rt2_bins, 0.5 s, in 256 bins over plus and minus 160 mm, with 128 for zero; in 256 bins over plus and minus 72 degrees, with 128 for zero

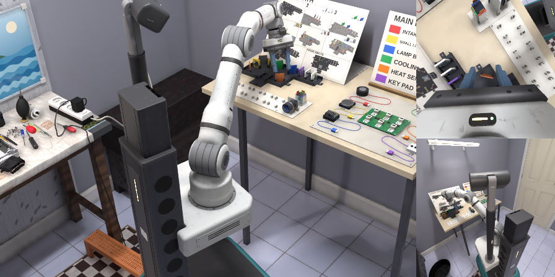R 583 270 880, -10 -39 -92, -97 25 0, 46. Base. Camera -692 -1308 1968, 41 71 -57, 84 -54 -7

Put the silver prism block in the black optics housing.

0 120 94 128 128 129 186 148 128 128 128
